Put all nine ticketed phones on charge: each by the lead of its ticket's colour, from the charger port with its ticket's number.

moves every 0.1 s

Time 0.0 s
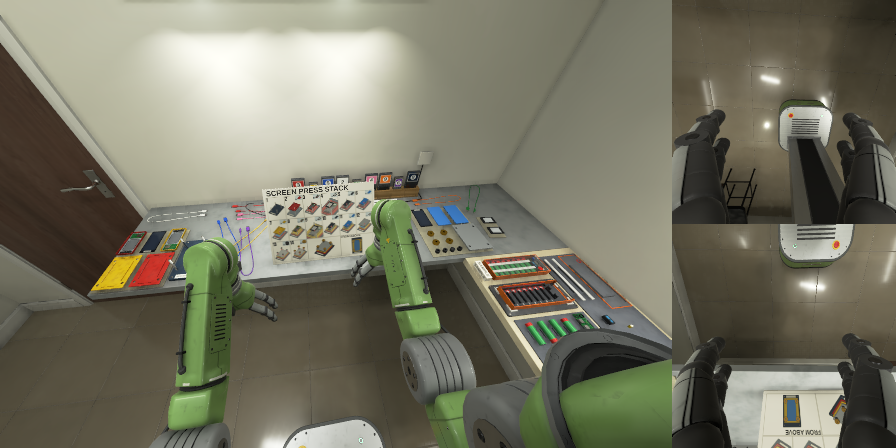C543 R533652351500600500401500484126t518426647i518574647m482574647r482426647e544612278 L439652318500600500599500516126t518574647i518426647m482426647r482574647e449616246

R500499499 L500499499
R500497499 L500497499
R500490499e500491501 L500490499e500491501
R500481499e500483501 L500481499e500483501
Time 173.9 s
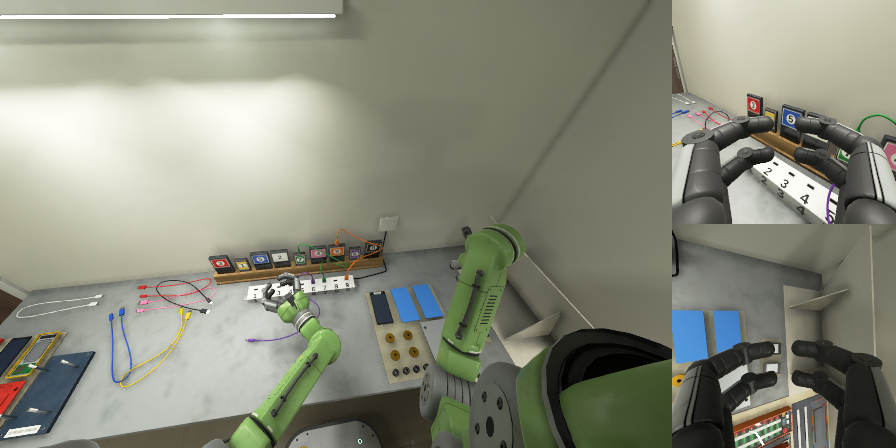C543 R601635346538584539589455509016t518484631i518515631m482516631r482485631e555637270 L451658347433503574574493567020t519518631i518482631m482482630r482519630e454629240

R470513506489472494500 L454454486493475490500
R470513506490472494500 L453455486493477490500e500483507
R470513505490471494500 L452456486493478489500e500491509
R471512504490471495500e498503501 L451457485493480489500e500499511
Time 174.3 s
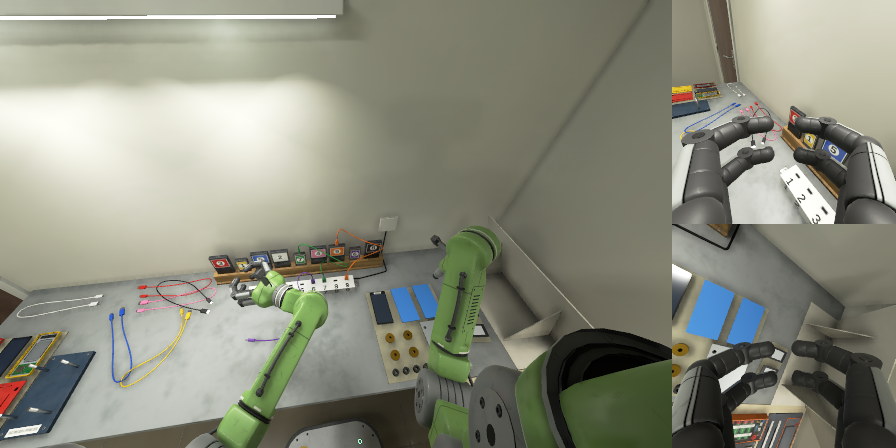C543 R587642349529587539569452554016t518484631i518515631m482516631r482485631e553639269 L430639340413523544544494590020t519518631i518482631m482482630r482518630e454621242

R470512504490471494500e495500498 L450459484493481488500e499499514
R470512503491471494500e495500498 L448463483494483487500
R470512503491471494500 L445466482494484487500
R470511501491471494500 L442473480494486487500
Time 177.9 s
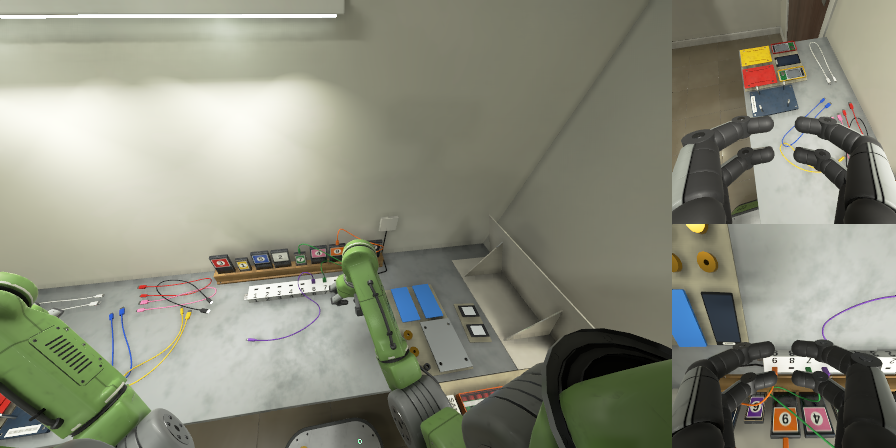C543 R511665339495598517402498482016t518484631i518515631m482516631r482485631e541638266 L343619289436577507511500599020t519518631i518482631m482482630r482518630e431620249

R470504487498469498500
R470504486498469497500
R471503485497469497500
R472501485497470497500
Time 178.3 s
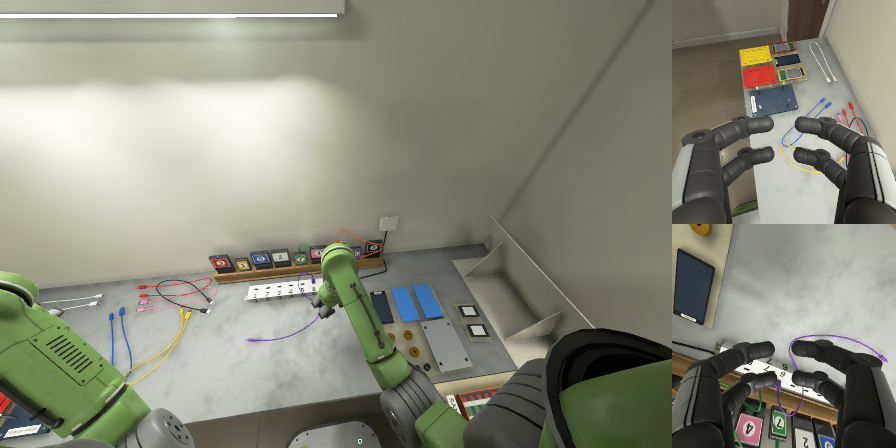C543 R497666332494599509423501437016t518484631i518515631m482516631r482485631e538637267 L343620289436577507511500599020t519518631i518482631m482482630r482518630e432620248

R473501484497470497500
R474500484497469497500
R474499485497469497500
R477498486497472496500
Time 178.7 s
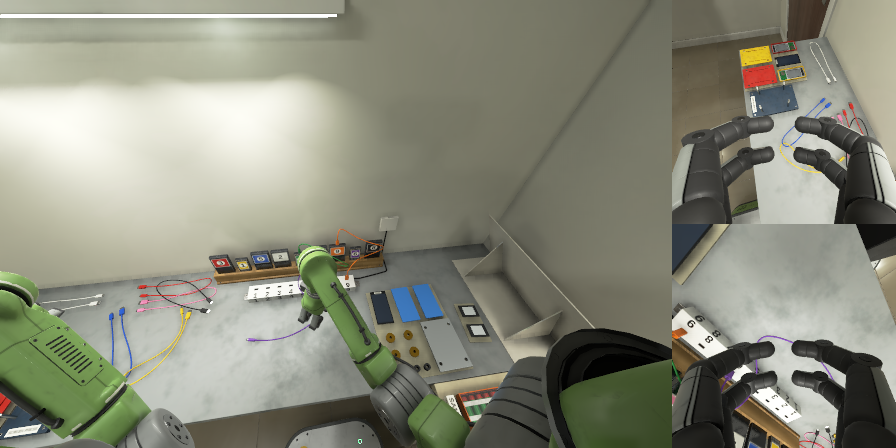C543 R486667326496600503457501410016t518484631i518515631m482516631r482485631e533635269 L343619289436577507511500599020t519518631i518482631m482482630r482518630e431620249

R481498488498476496500
R486499490498482497500
R491499493499487498500
R496499495499492499500
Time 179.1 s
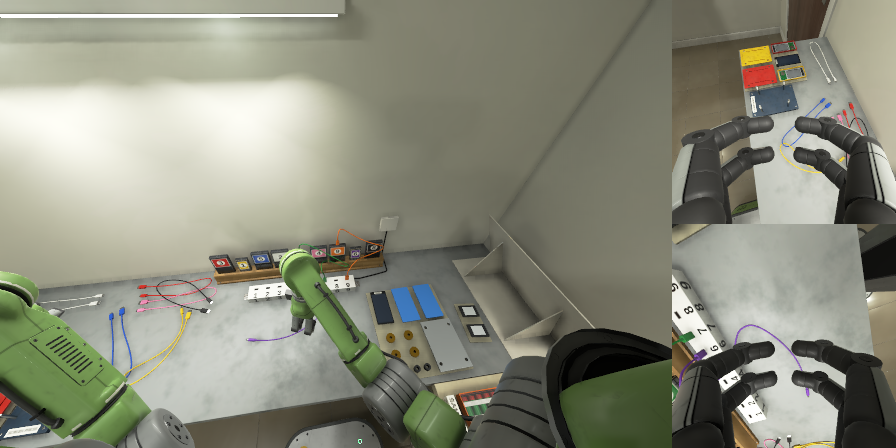C543 R480666323501600500480501402016t518484631i518515631m482516631r482485631e530632270 L343620289436577507511500599020t519518631i518482631m482482630r482518630e432620248

R499499497
hold
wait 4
L502499499
hold
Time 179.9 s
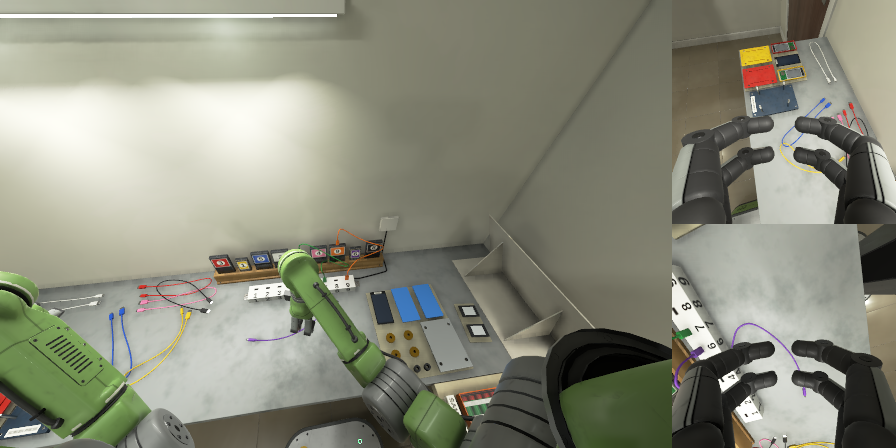C543 R480666322501600500482500402016t518484631i518515631m482516631r482485631e529631270 L343620289436577507511500599020t519518631i518482631m482482630r482518630e432620248

hold
hold
B500503500
B500512500
B500525500
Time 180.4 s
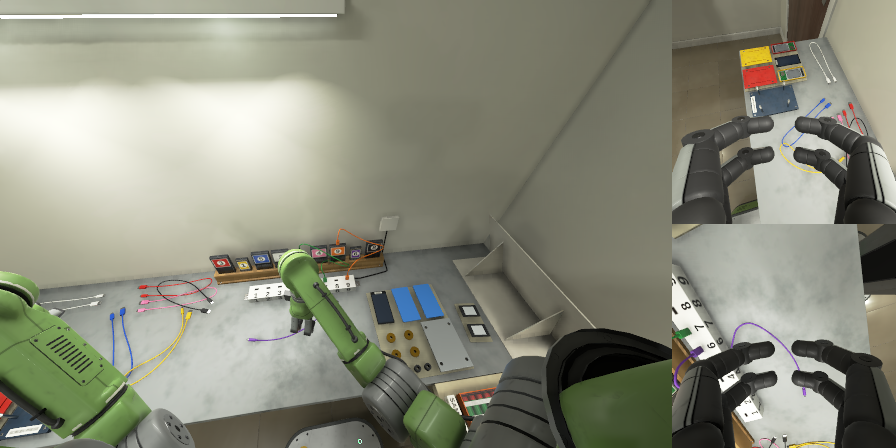C543 R480666322500600500482500402016t518484631i518515631m482516631r482485631e528631270 L343619289436577507511500599020t519518631i518482631m482482630r482518630e430620248

B500537500
L493503497 B500546500
B500552500
R497499499 B500554500
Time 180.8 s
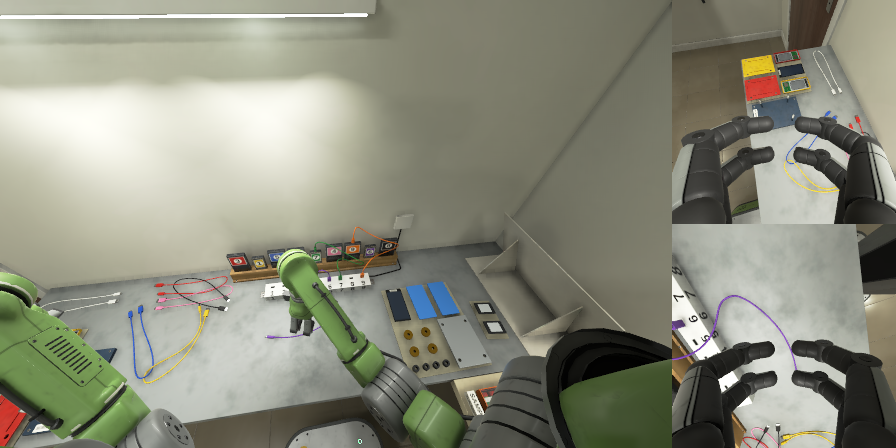C543 R479666322500600500482500402016t518484631i518515631m482516631r482485631e525631270 L343619288436577507511500599020t519518631i518482631m482482630r482518630e427620248

B500551500
B499544500
B499534500
B500522500
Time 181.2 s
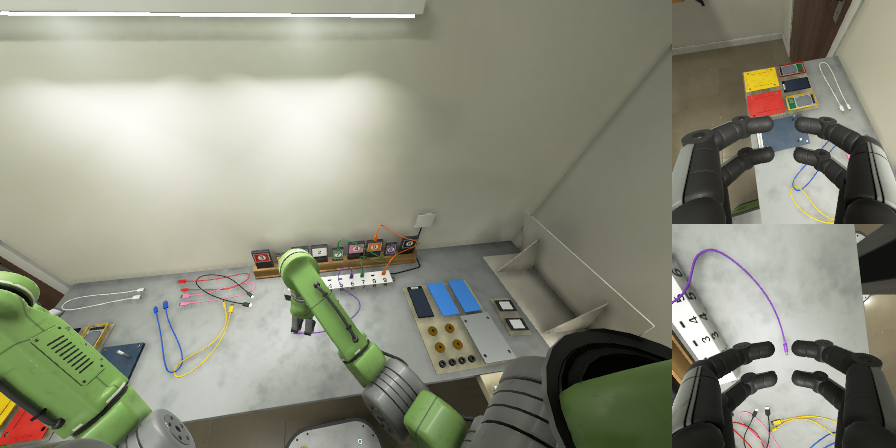C543 R481666322501600500482500402016t518484631i518515631m482516631r482485631e530631270 L344620289437577507511500599020t519518631i518482631m482482630r482518630e433620248

hold
hold
hold
hold
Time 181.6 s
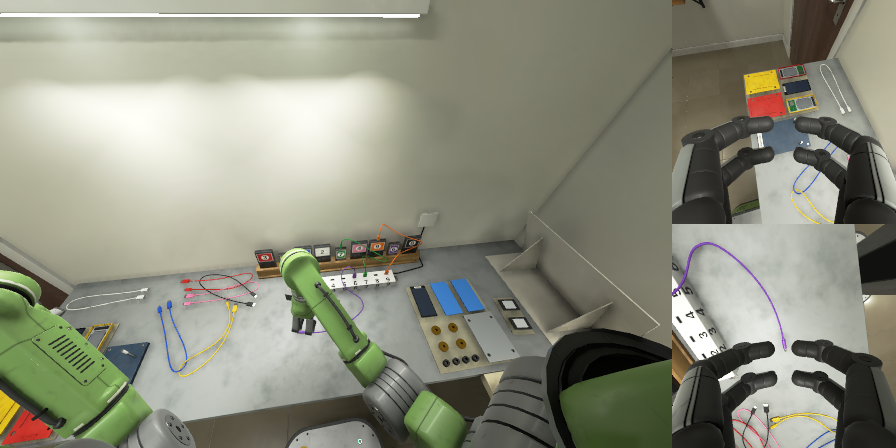C543 R481666323500600500482500402016t518484631i518515631m482516631r482485631e530631270 L344619289436577507511500599020t519518631i518482631m482482630r482518630e432620248

hold
hold
hold
L500499499
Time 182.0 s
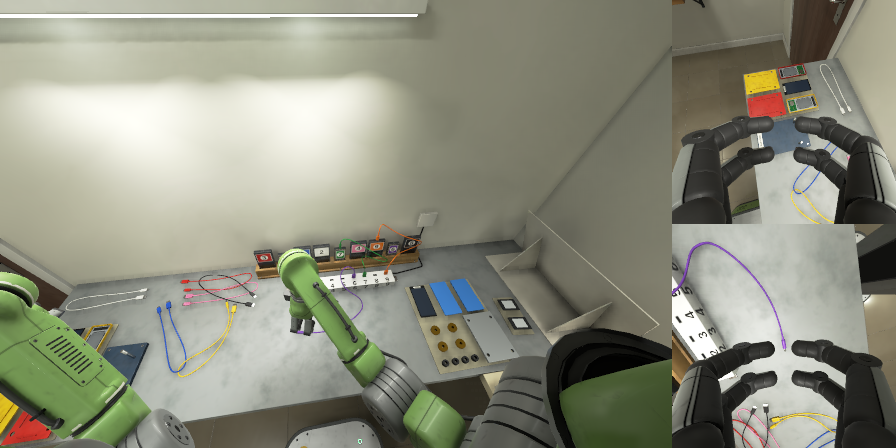C543 R480666322501600500482500402016t518484631i518515631m482516631r482485631e530631270 L343620288436577507511500599020t519518631i518482631m482482630r482518630e432620248

hold
hold
R502499499500500501500
R501498499498503504500
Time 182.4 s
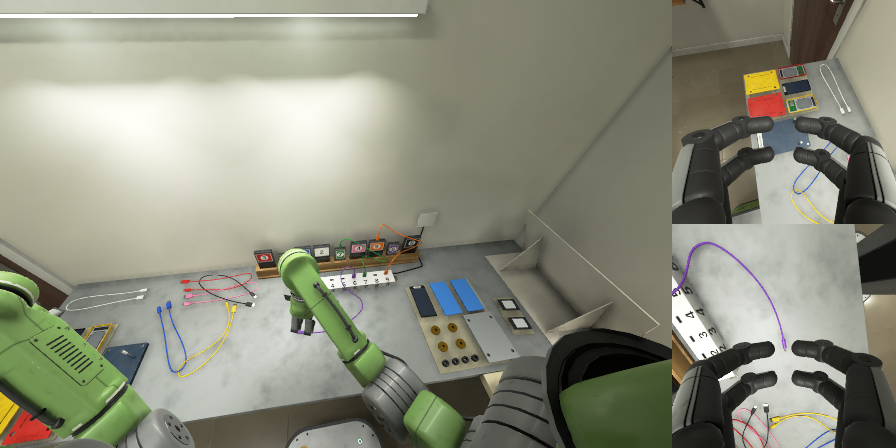C543 R480666322500600500482500402016t518484631i518515631m482516631r482485631e529631270 L343619289436577507511500599020t519518631i518482631m482482630r482518630e431620248

R501496499496505508500
R502496500494507510500
R503496500494507511500 L501499499
R503495500494507511500
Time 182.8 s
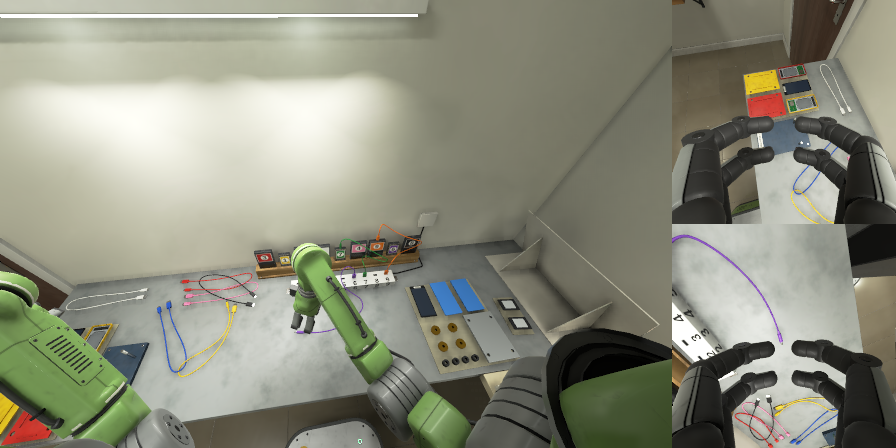C543 R480665322487599493474490404016t518484631i518515631m482516631r482485631e532632270 L343620289436577507511500599020t519518631i518482631m482482630r482518630e432620248

R502495500495507510500
R502497499497504507500
R501499499
hold
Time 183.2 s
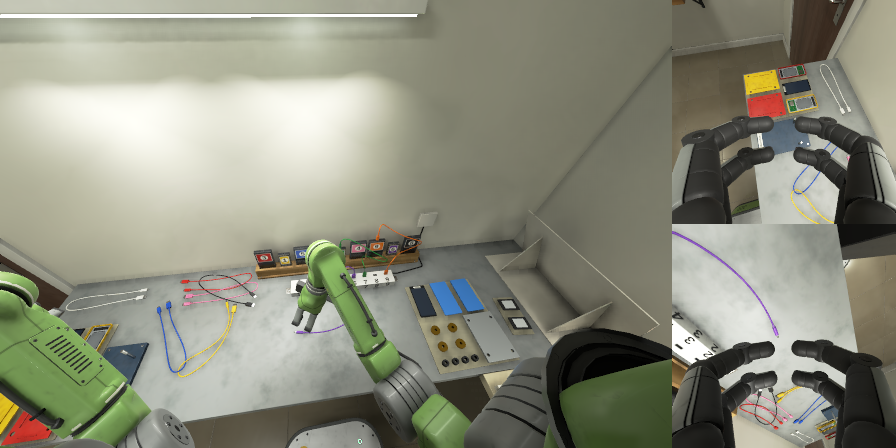C543 R480664322477597490469483406016t518484631i518515631m482516631r482485631e534632270 L343619289436577507511500599020t519518631i518482631m482482630r482518630e431620248

hold
R501500499498504502500
R502501499496509504500e505499498
R503502500493515508500
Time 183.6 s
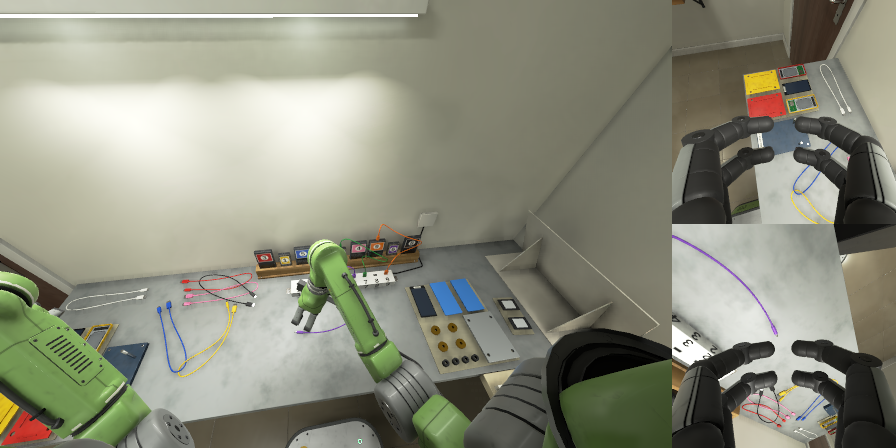C543 R480664322474596488465479409016t518484631i518515631m482516631r482485631e536633270 L343620289436577507511500599020t519518631i518482631m482482630r482518630e432620248

R503503500491519511500
R503504500489523512500
R503504499488525513500
R503505499487525514500
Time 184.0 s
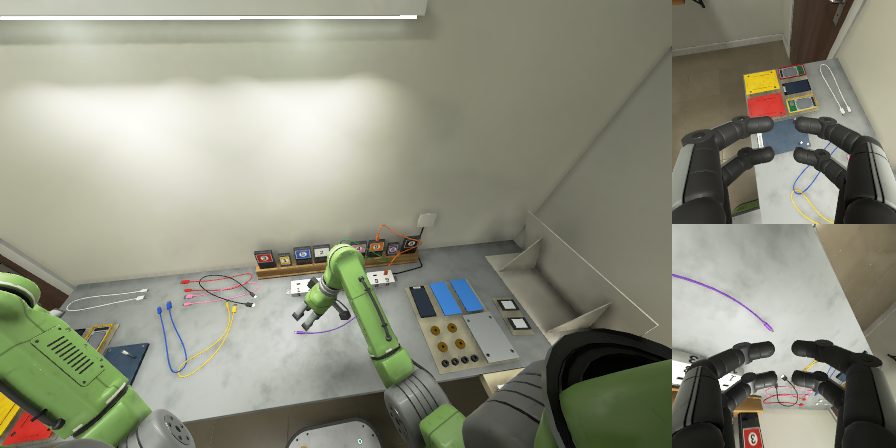C543 R480666323455588485444459428016t518484631i518516631m482516631r482485631e540635266 L343620289436577507511500599020t519518631i518482631m482482630r482518630e432620248

R502504499487525514500
R502504499487525514500
R502505499487525514500
R503506499487525514500
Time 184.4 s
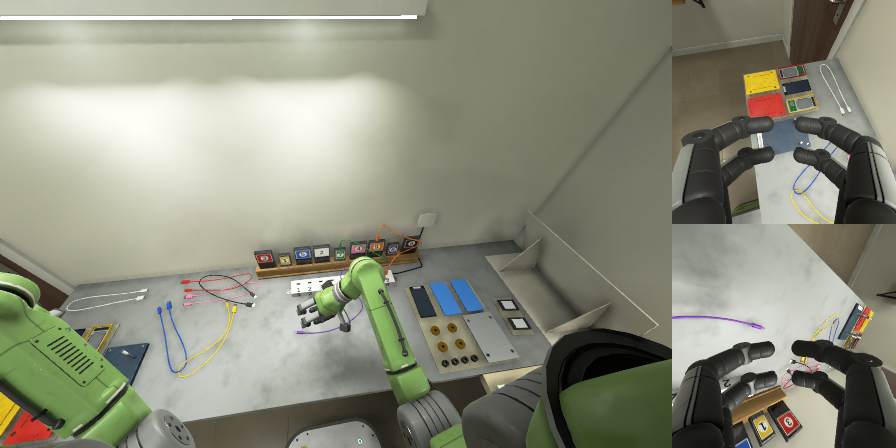C543 R480668323434575490434436460016t518484631i518516631m482516631r482485631e545639258 L343620289436577507511500599020t519518631i518482631m482482630r482518630e432620248

R502505499487525514500
R502505498487525514500
R501505498487524514500
R501504498487524515500
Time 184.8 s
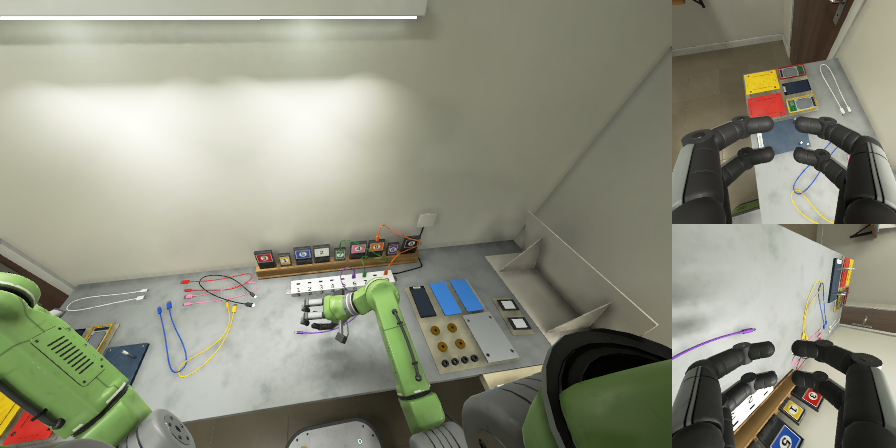C543 R480669323420560503440420497016t518484631i518516631m482516631r482485631e549641247 L343620289436577507511500599020t519518631i518482631m482482630r482518630e432620248

R501504498487524515500
R501505498486524515500
R500505498486524515500
R500505498486523516500
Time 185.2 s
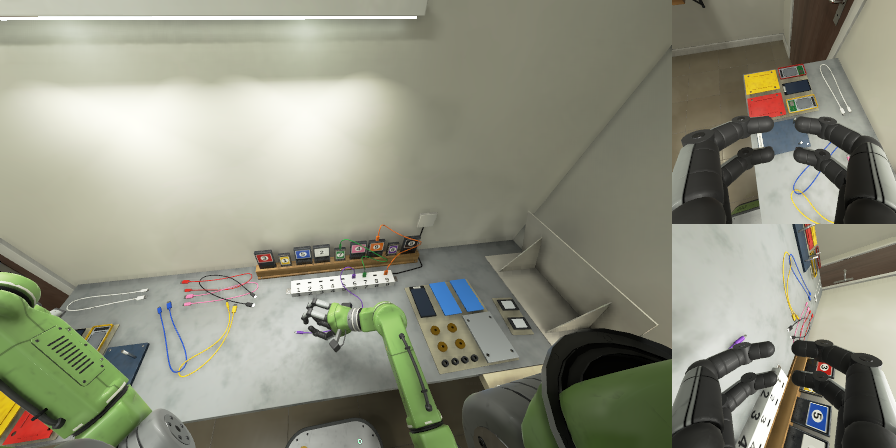C543 R479671323413544521463413531016t518484631i518516631m482516631r482485631e552641235 L343620289436577507511500599020t519518631i518482631m482482630r482518630e432620249

R501504498486523516500
R501504498485523517500
R500504498485522517500
R501505498485522517500
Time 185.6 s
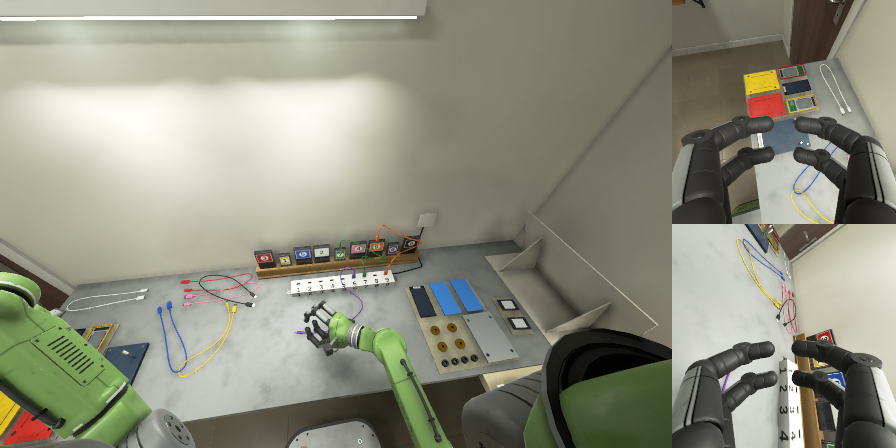C543 R479673323414531541497418557016t518484631i518516631m482516631r482485631e556639226 L343620289436577507511500599020t519518631i518482631m482482630r482518630e432620249

R501504498484521517500
R501504498483521517500
R500504499483521517500
R500504500483521516500
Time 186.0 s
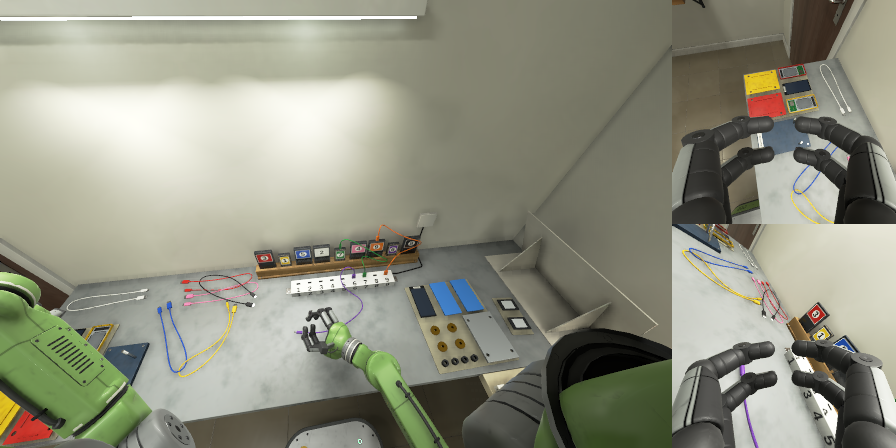C543 R479674323421525557529434569016t518484631i518516631m482516631r482485631e564638222 L343620289436577507511500599020t519518631i518482631m482482630r482518630e432620249

R501503500484519515500
R501501500490512510500
hold
R501500500500501501500
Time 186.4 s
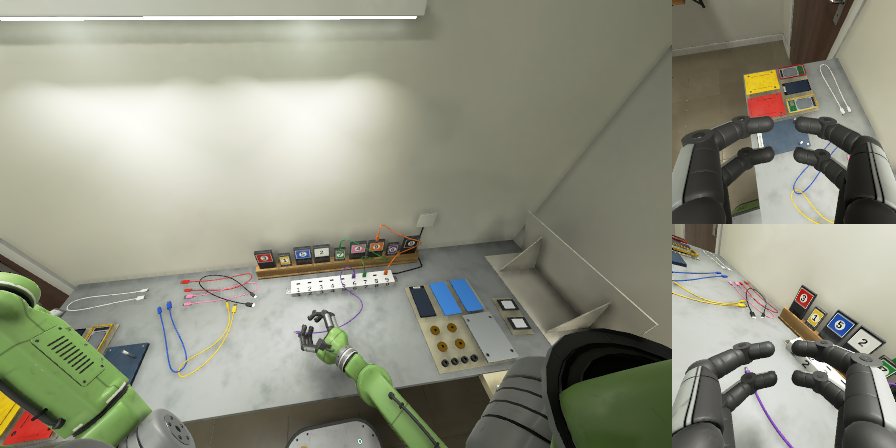C543 R479675324431523568554454571016t518484631i518516631m482516631r482485631e569636225 L343620289436577507511500599020t519518631i518482631m482482630r482518630e431620249

hold
hold
R500501500493508506500
R499502500486516513500
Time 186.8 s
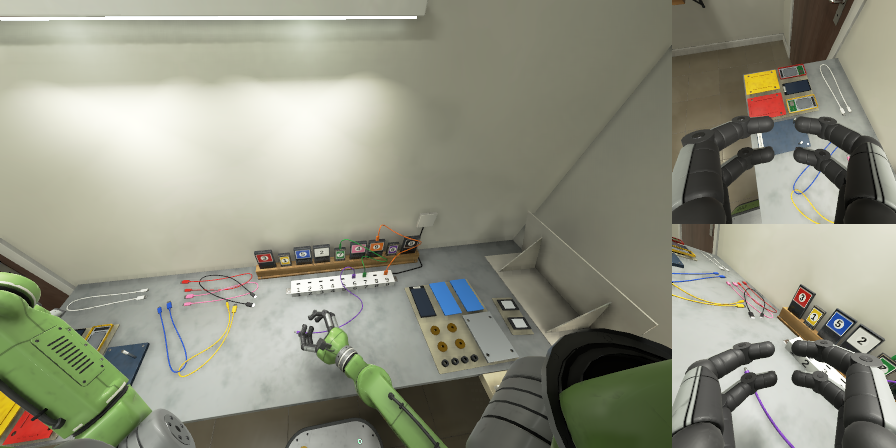C543 R480676324433523570558458570016t518484631i518516631m482516631r482485631e570635226 L343620289436577507511500599020t519518631i518482631m482482630r482518630e432620249

R499502499482520516500
R500503500481520516500e505492521
R500503500481521515500e502501519
R500504500481521514500
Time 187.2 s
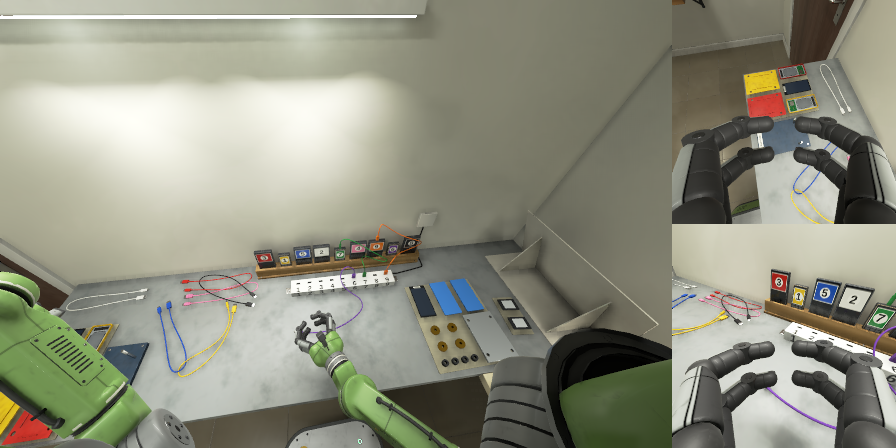C543 R479677324448530580582492556016t518484631i518516631m482516631r482485631e572631234 L343619289436577507511500599020t519518631i518482631m482482630r482518630e431620249

R499503499481522513500
R499503499481522512500
R499502499481522512500
R499502500482523512500
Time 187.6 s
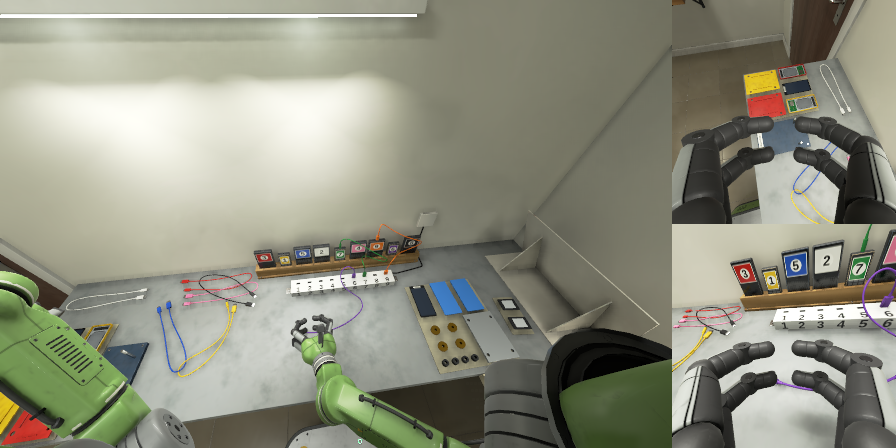C543 R479678324467545583594519527016t518484631i518516631m482516631r482485631e568631241 L343619289436577507511500599020t519518631i518482631m482482630r482518630e431620249

R499502500482523511500
R499502500481523511500
R500502501481523511500
R500502501482524510500
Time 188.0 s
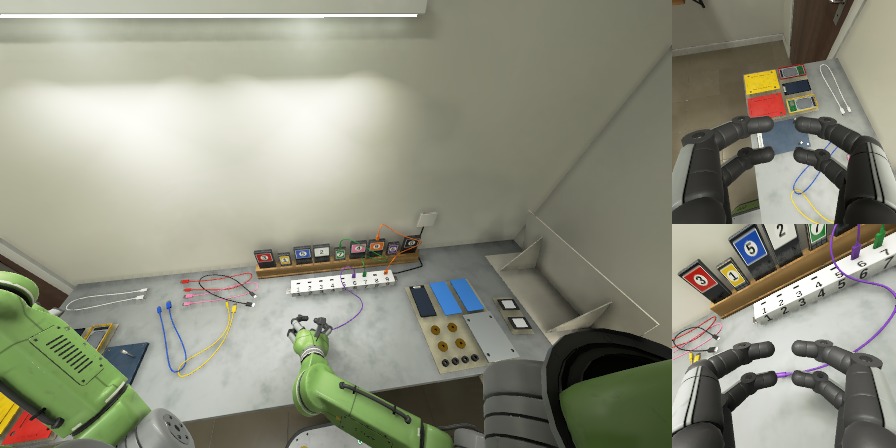C543 R479680324485562577592537489016t518484631i518516631m482516631r482485631e559631245 L343619289436577507511500599020t519518631i518482631m482482630r482518630e431620249

R500502501482524510500
R500501501482524509500
R500501501481523509500
R500502502481524509500
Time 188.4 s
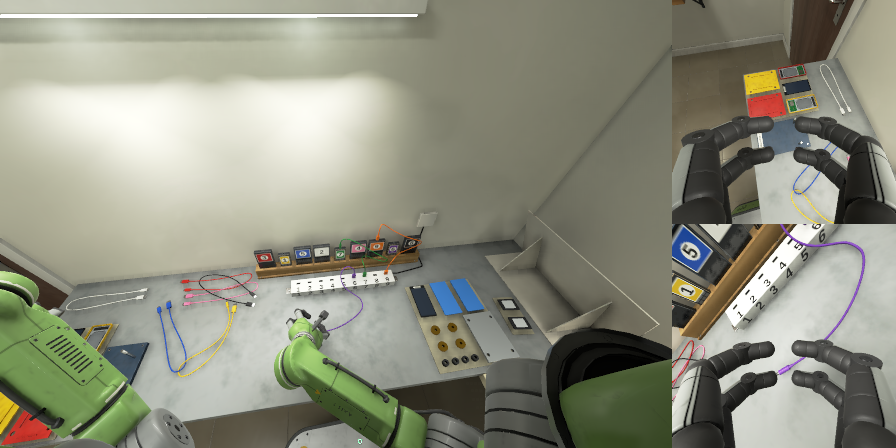C543 R479682324499579561576540449016t518484631i518516631m482516631r482485631e549630250 L343619289436577507511500599020t519518631i518482631m482482630r482518630e431620249

R500502502482524509500
R500502502482524509500
R501502501482524509500
R501502501481524508500
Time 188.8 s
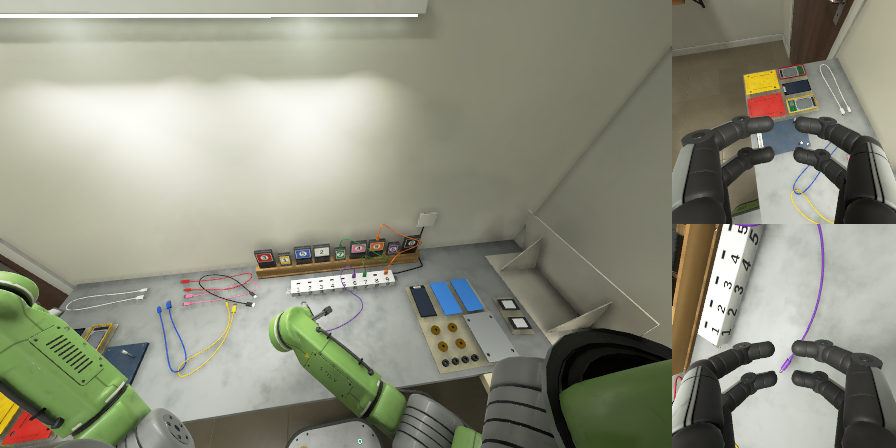C543 R479683325505591541552533421016t518484631i518516631m482516631r482485631e539629256 L343619289436577507511500599020t519518631i518482631m482482630r482518630e432620249

R501502502481524508500
R501502502482523507500
R502502501484520506500
R502502500486517505500
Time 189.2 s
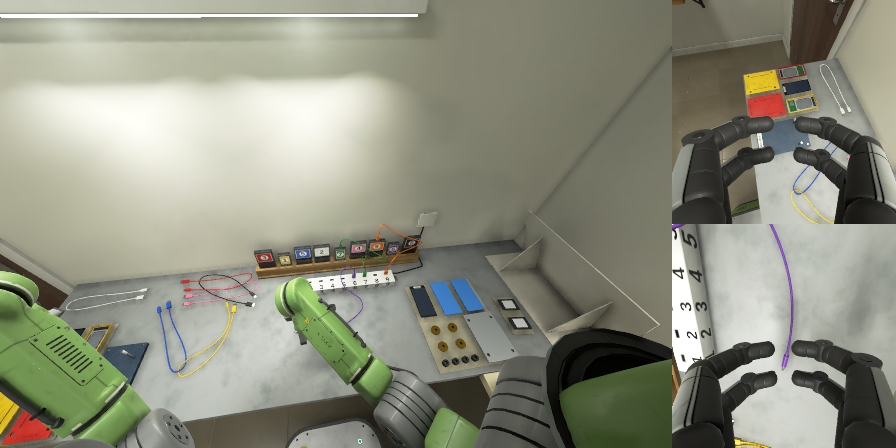C543 R479685325503599511516511402016t518484631i518516631m482516631r482485631e533627264 L343619289436577507511500599020t519518631i518482631m482482630r482518630e432620248

R502501501490512504500
R501500501493508503500
hold
R501499499499502500500
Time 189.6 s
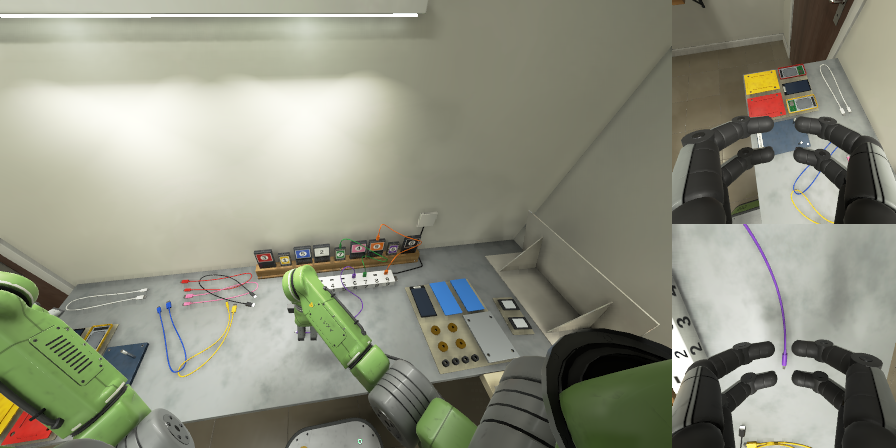C543 R479685325500600500503500400016t518484631i518516631m482516631r482485631e532626268 L343619288436577507511500599020t519518631i518482631m482482630r482518630e432620248

hold
hold
R500507499
R499515498500502501500
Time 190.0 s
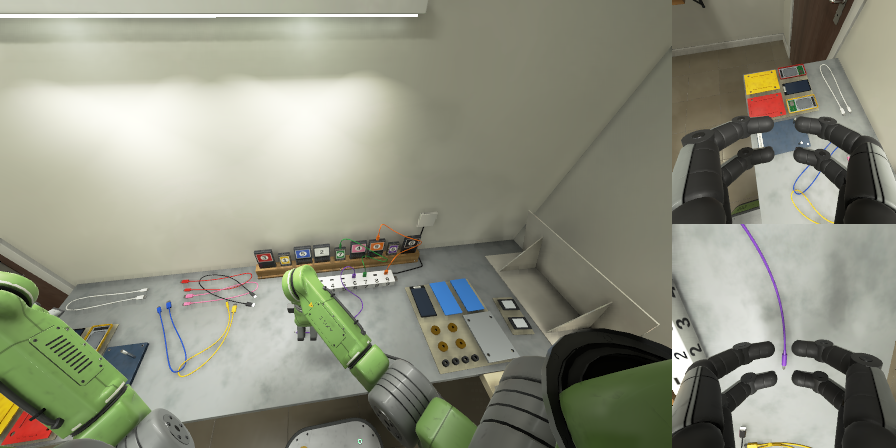C543 R479686325501600500502500400016t518484631i518516631m482516631r482485631e531626268 L343619289436577507511500599020t519518631i518482631m482482630r482518630e432620248

R499520498500504501500
R499521498501504500500
R499520498501503500500
R500517498500502500500
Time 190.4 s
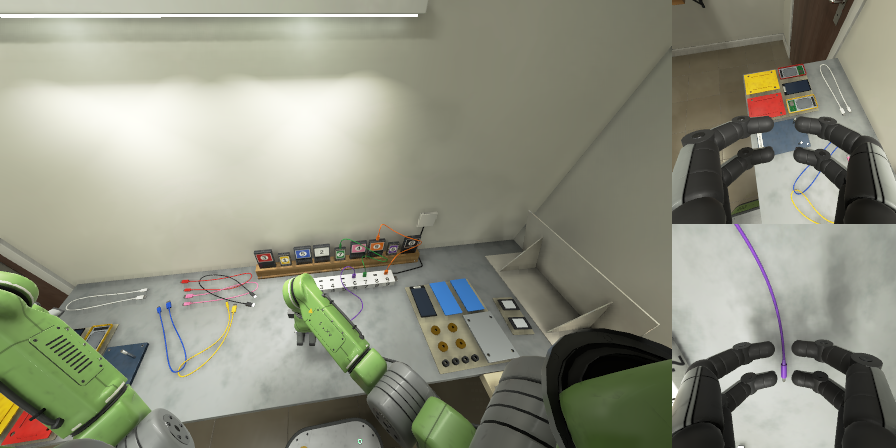C543 R478695324501600500497500400016t518484631i518516631m482516631r482485631e531630268 L343619289436577507511500599020t519518631i518482631m482482630r482518630e432620248

R500515499500502501500
R501514499
R501512499
R501509500
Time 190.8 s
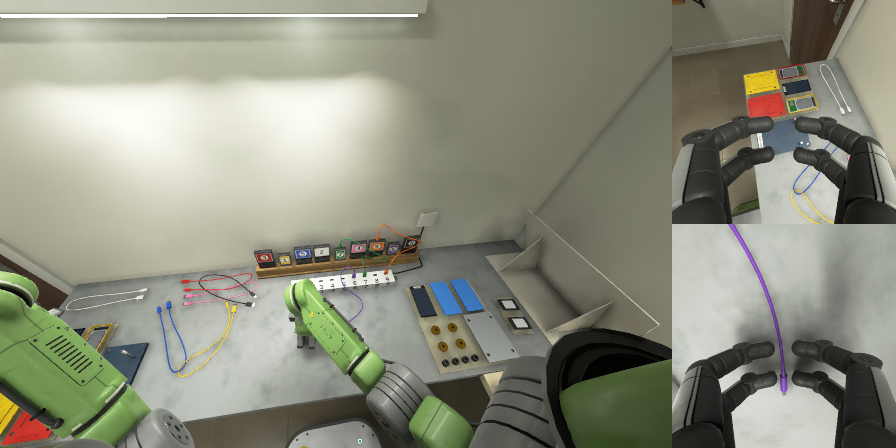C543 R478701324500600500496500400016t518484631i518516631m482516631r482485631e531632268 L343619289436577507511500599020t519518631i518482631m482482630r482518630e432620248

R501506500
R501505499
hold
Rr500499500
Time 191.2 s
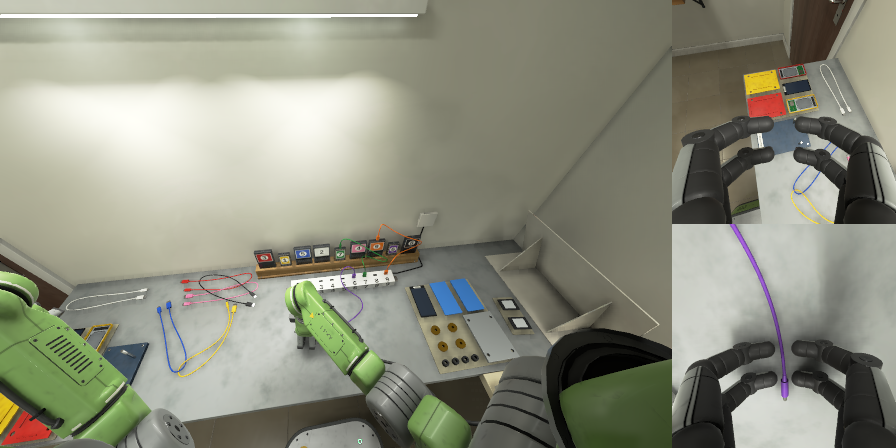C543 R478702324500600500496500400016t518484630i518515630m482515630r482485630e531632268 L343619289436577507511500599020t519518631i518482631m482482630r482518630e432620249

Rt500503500i500498500m500498500r500503500
Rt500505500i500495500m500495500r500505500
hold
R502502499t500504501i500496501m500496501r500504501
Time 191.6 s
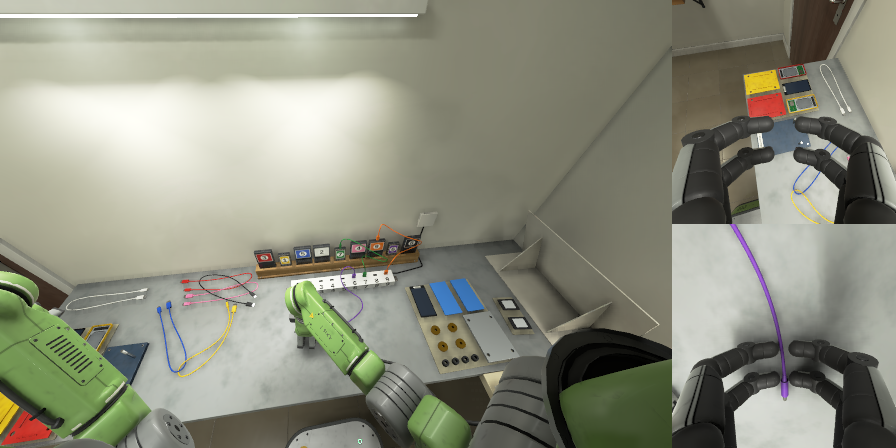C543 R478702324500600500496500400009t518488630i518513630m482513630r482488630e531632269 L343619289436577507511500599020t519518631i518482631m482482630r482518630e432620249

Ri500496501m500496501r500504501
Rt500503501i500496501m500496501r500504501
Rt500503500i500495500m500499500r500505500
Rt500504500i500495500m500501500r500499500
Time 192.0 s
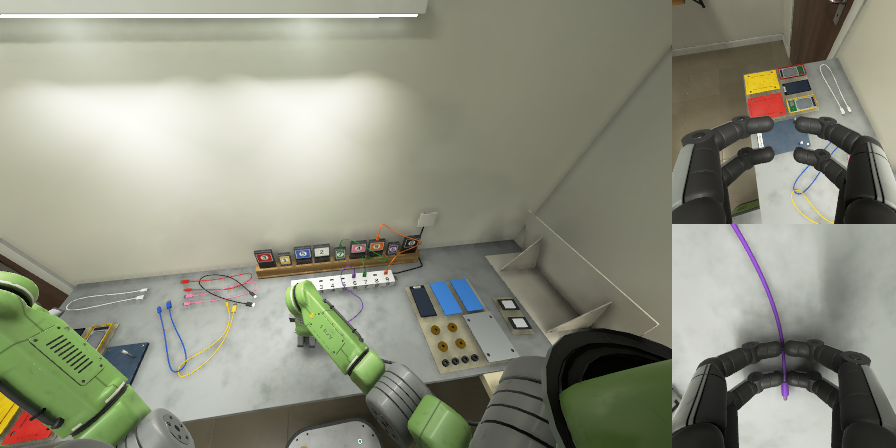C543 R478702325499600500496500400000t518492631i518507631m482509631r482492631e531632269 L343619289436577507511500599020t519518631i518482631m482482630r482518630e432620249

Rt500504500i500495500r500499500
Rt500504500i500495500
Rt500504496i500492495m500492495r500509495
Rt500514489i500478483m500478484r500523484
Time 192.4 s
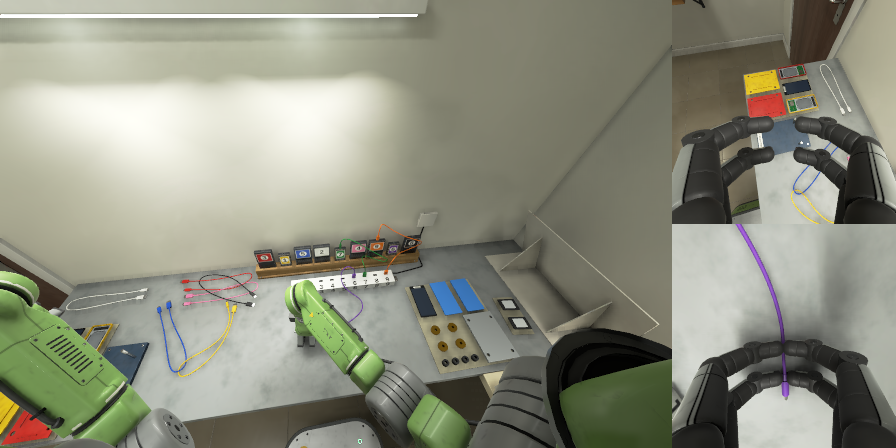C543 R478702325500600500496500400000t518493631i518506631m482509630r482492630e531632269 L343619289436577507511500599020t519518631i518482631m482482630r482518630e432620249

Rt501518485i500473476m500473479r500527478
Rt501516488i500476481m500477484r500523483
Rt500513491i500480486m500481488r500519487
Rt500510493i500483489m500484491r500516490
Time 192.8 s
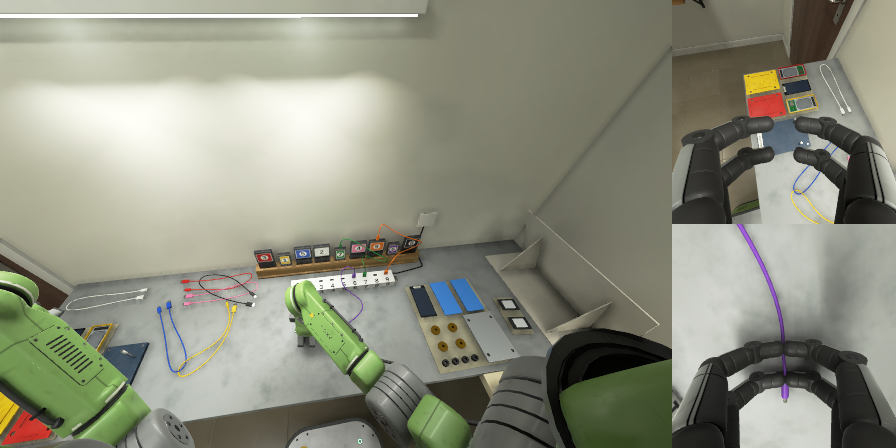C543 R478702325500600500496500400000t518494630i518506630m482508629r482493630e531632269 L343619289436577507511500599020t519518631i518482631m482482630r482518630e432620249

Rt500508495i500487492m500488493r500512493
Rt500505497i500490495m500492496r500509496
Rt500503498i500494497m500495498r500505498
R502502498
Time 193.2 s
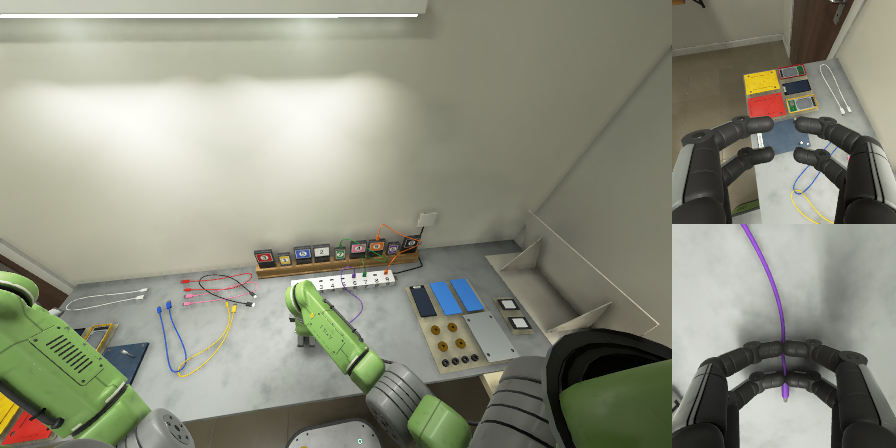C543 R478702325500600500496500400000t518493631i518506631m482508630r482493630e531632269 L343619289436577507511500599020t519518631i518482631m482482630r482518630e432620249

R502500498
R502496498
R502489498
R501482499
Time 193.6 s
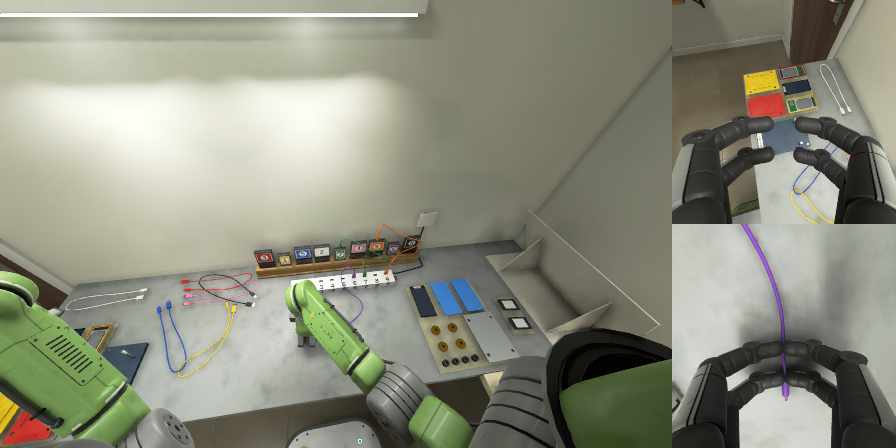C543 R478700324500600500496500400000t518493631i518506631m482508630r482493631e531632268 L343619289436577507511500599020t519518631i518482631m482482630r482518630e432620248

R501477499
R502474500501499500500
R505468503508496499500
R510463506515492497500
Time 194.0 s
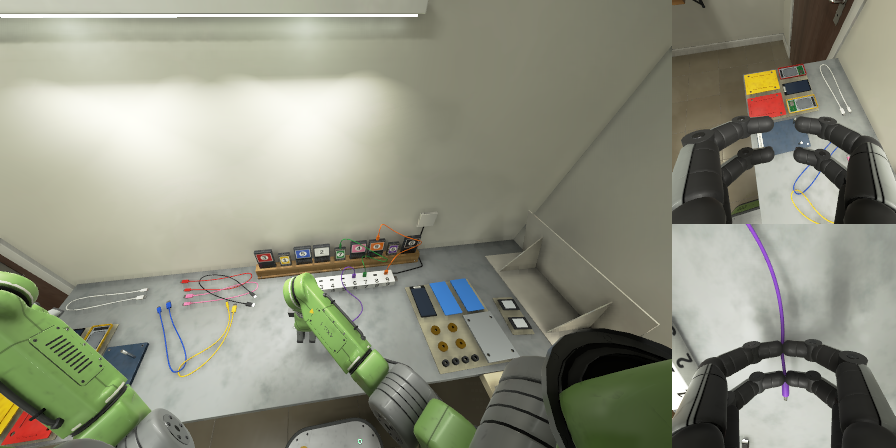C543 R479690325500600504498504400000t518493631i518506631m482508630r482493631e533629266 L343619288436577507511500599020t519518631i518482631m482482630r482518630e432620248

R516462510521489496500
R522463514525487495500
R527465518526486493500
R530467521526486491500
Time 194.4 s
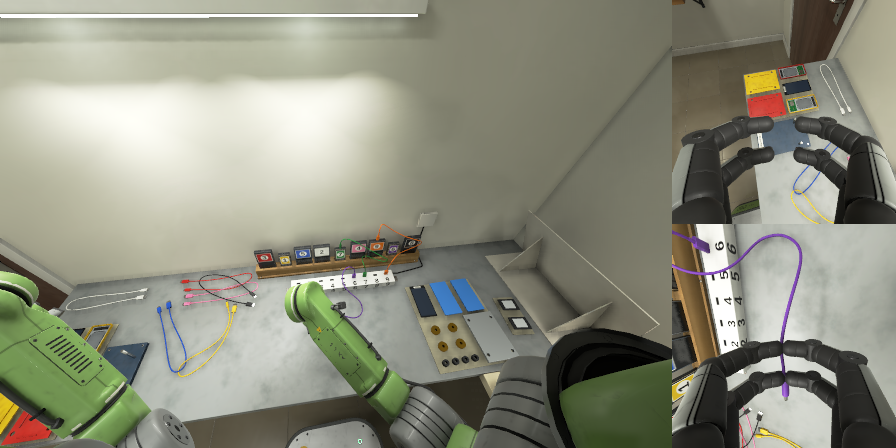C543 R487674332502593536516536408000t518493631i518506631m482508630r482493631e541629257 L343619289436577507511500599020t519518631i518482631m482482630r482518630e432620249

R532469523526486489500r500506497
R533470524526487488500t500505497i500493495m500494496r500507496
R534471525525488487500i500492495m500493496
R536471526525488486500m500492496r500508496e522501477
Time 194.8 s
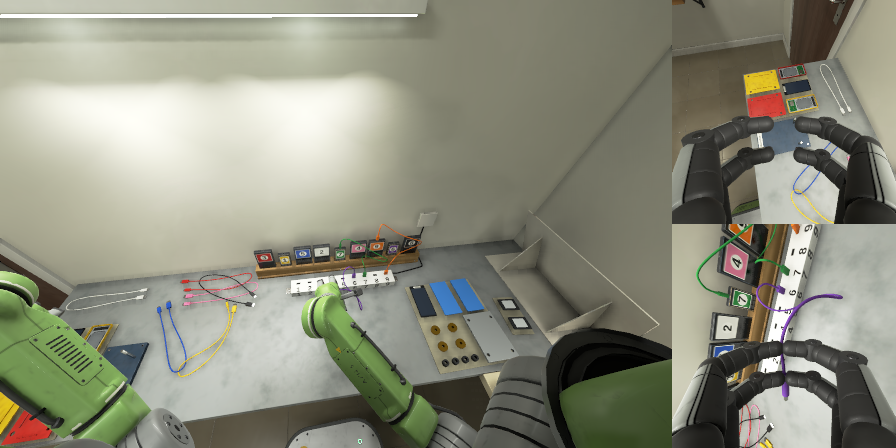C543 R498663341505577564536558427000t518493631i518506631m482508630r482493630e551630248 L343619289436577507511500599020t519518631i518482631m482482630r482518630e431620249

R537472527525489484500t500506496i500491494m500492495r500509495e519500477
R538475527525490483500i500490494m500491495
R540480529524491482500t500507496i500489493m500490494r500510494
R541484531524492481500t500508495m500489493r500511493
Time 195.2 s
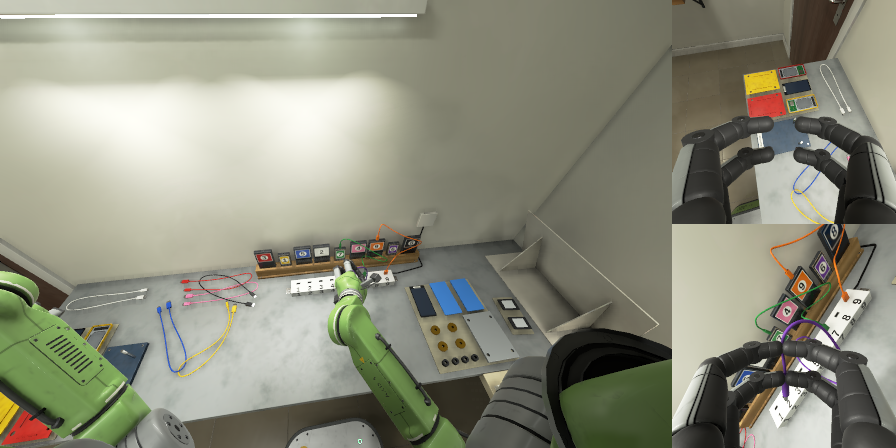C543 R515650355508546589563567460000t518493631i518506631m482508630r482493631e557630239 L343619289436577507511500599020t519518631i518482631m482482630r482518630e431620249

R543490533523493479500i500488492m500488493
R545496534521494477500t500508494i500487491r500512492
R548500537520495477500t500509494i500486491m500487492r500513492
R549503538518495477500i500485490m500486491r500514491
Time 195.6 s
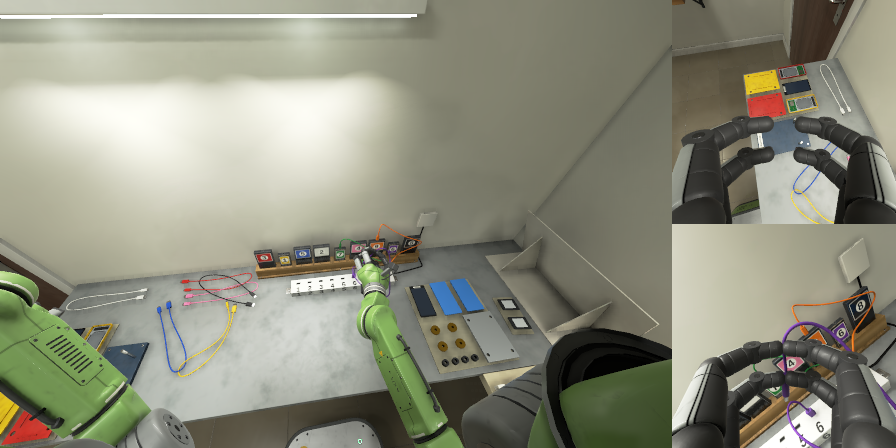C543 R533646370508515599584552485000t518493631i518506631m482508630r482493630e553635236 L343619289436577507511500599020t519518631i518482631m482482630r482518630e431620249

R547505535514494478500t500510493r500515490
R544505531511494480500i500484489m500485490
R541505531509494482500t500511492i500483488m500484489r500516489
R539506535508494481500i500482488m500483489r500517489
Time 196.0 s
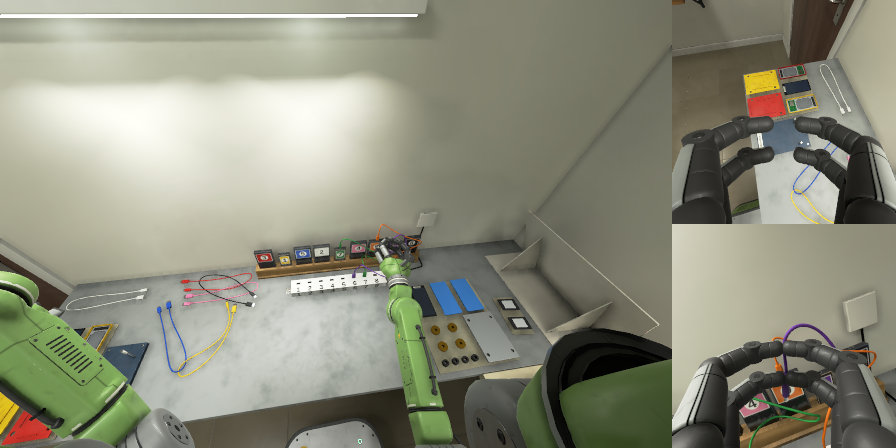C543 R550647384501495600596527501000t518493631i518506631m482508630r482493630e548644245 L343619289436577507511500599020t519518631i518482631m482482630r482518630e431620249

R536507538507493480500t500512492i500482487m500482488r500518488
R525511537505492482500t500512491i500481486r500518487
R512515533503493486500t500513491i500480486m500481487r500519487
R503515522t500514490i500480485m500480486r500520486
